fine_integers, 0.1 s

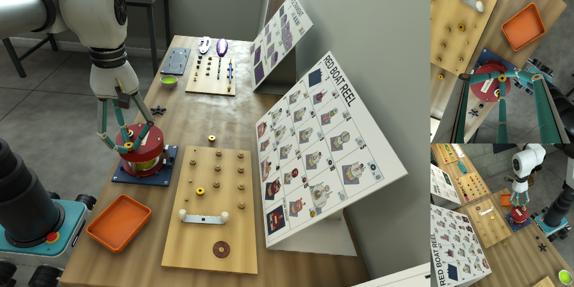R 457 -52 112, 0 0 -100, -100 -4 0, 14, tips 0 -12 199, 11 6 199, -13 8 199. Base. Camera 662 -470 530, -2 73 -68, 99 8 6
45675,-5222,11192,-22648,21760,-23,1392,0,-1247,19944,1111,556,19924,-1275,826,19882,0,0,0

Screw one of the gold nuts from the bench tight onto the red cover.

45574,-5328,11189,-14213,28019,-5,1,-100,-545,19738,110,342,19621,-167,29,19480,-6,8,0
